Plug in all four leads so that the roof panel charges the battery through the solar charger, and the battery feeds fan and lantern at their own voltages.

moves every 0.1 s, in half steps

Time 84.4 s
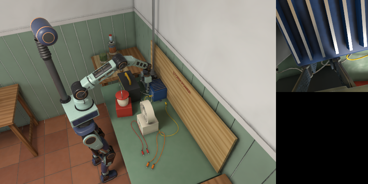C542 R506814604500600500533500406030e456695551

R479422514e477442486
R466410519500500498500e467434493
R453406528500498498500
R445410527500498498500
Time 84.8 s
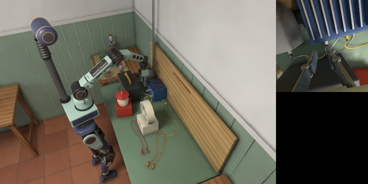C542 R499795608502600501534500406030e449681549

R443412527500500498500
R439416527500500498500
R431420526500498498500
R428424523500498498470
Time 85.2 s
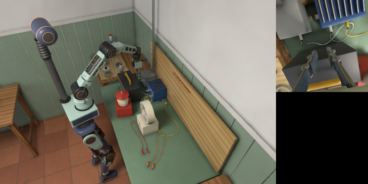C542 R485777613504600502534500406030e437667548

R422430521500500498500
R414440518500500498500
R406458517500500498500
R398474517500498498500
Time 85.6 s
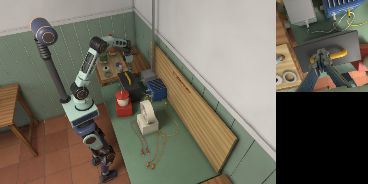C542 R469765617507600503535500406000e424656546

R396496516500498498500
R398516515502500498500e462482500
R402536515500500498500e471492509
R408550518500500498500e476500522
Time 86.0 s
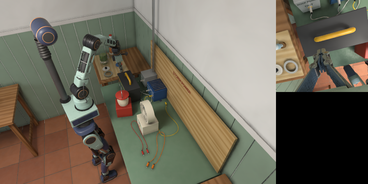C542 R444767621510599504535500406000e415652547

R420566521500500496500e485510537
R434578522502500496500
R453588528502500496500
R471590531503500494500
